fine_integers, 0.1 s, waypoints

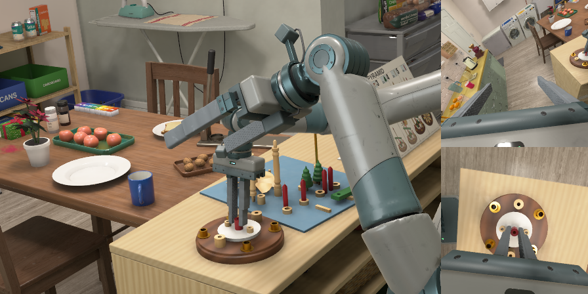R 710 19 66, 3 13 -99, 99 -17 0, 20. L 460 554 491, 86 1 -52, -21 -91 -36, 128. Base. Camera -105 1473 876, 47 -81 -35, -88 -47 -9
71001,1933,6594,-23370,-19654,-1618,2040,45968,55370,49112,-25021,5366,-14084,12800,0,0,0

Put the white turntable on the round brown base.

71014,1951,6483,-23307,-19592,-1744,3550,46030,55351,49097,-25010,5369,-14086,12800,-6,36,9
